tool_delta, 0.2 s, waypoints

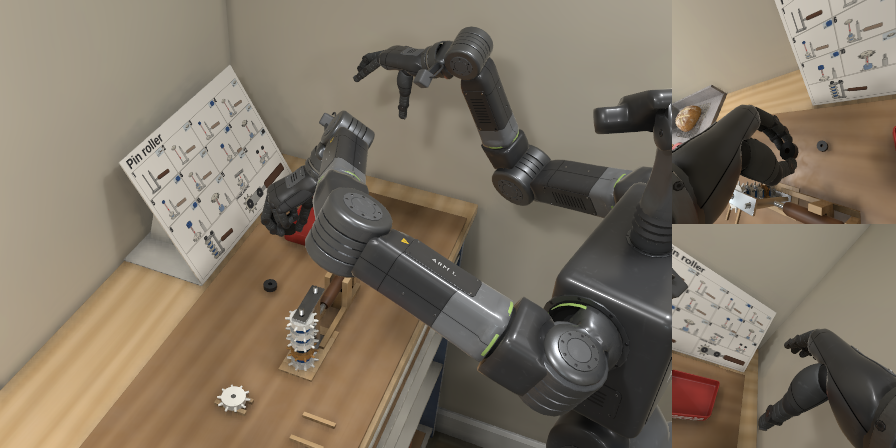R 98 769 1323, -30 92 24, -72 -38 57, 96, tips 15 -12 123, 21 106 124, 4 106 125, -13 107 122, -28 104 102. L -76 914 1089, 0 100 -1, 99 0 17, 19, tips 15 -30 124, 23 -65 125, 7 -63 125, -10 -43 56, -22 -42 51. Base. Camera 1100, 1 64 77, 100 -1 0

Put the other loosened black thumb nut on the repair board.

R500500500500500500500t500500500i500500500r500500500 L543491521501501502485t502484494i499510497m500508497r500501500l501500500 B500500500
